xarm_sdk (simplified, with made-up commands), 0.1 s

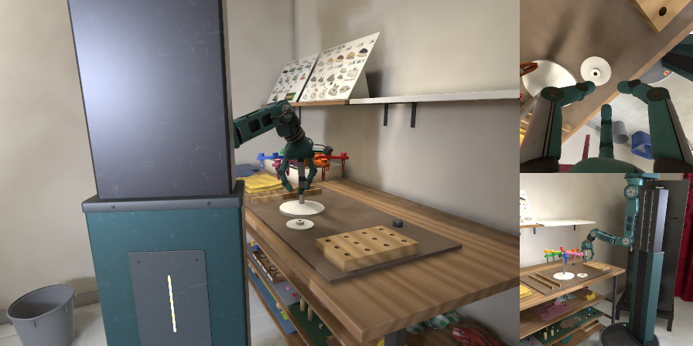R 304 -267 154, 2 -1 -100, -51 86 -1, 41, tips 0 -29 152, 24 14 152, -25 15 152. Base. Camera -591 -144 401, 98 0 -21, -1 -100 -3
arm.set_servo_cartesian([304.1, -267.0, 153.7, -179.2, 0.6, -149.1])
arm.set_gripper_position(233)
arm.move_thumb(0.0, -28.5, 152.2)
arm.move_index(24.3, 14.1, 152.1)
arm.move_middle(-25.2, 14.5, 152.3)
base.move(0.0, 0.0, 0.0)

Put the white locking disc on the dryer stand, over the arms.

arm.set_servo_cartesian([318.1, -269.9, 104.7, -178.9, 1.0, -145.6])
arm.set_gripper_position(236)
arm.move_thumb(0.0, -28.6, 152.1)
arm.move_index(24.5, 14.4, 151.8)
arm.move_middle(-24.9, 14.2, 152.2)
base.move(0.1, 0.0, 0.0)
